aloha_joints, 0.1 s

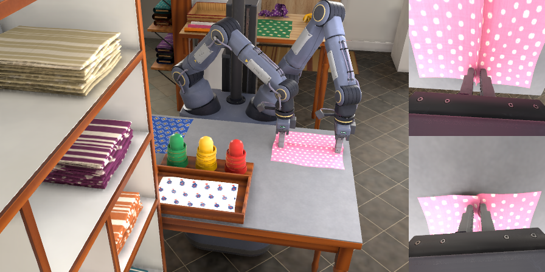R joints -61 61 -4 76 -8 60 153, 332 228 13, 0 0 -100, -100 0 0, 12. L joints 30 12 -6 111 -21 47 -113, 332 437 13, 0 0 -100, -100 0 0, 11. Torso joints 399. Base. Camera 1716 233 940, -82 -18 -55, -20 98 -2
[0.522, 0.206, -0.102, 1.938, -0.361, 0.824, -1.971, 0.10, -1.057, 1.070, -0.077, 1.322, -0.134, 1.048, 2.665, 0.11, 0.399, 0.000, 0.000, 0.000]

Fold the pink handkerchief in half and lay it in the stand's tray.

[0.524, 0.209, -0.103, 1.943, -0.361, 0.817, -1.971, 0.05, -1.057, 1.071, -0.078, 1.327, -0.134, 1.043, 2.666, 0.06, 0.399, 0.000, 0.000, 0.000]
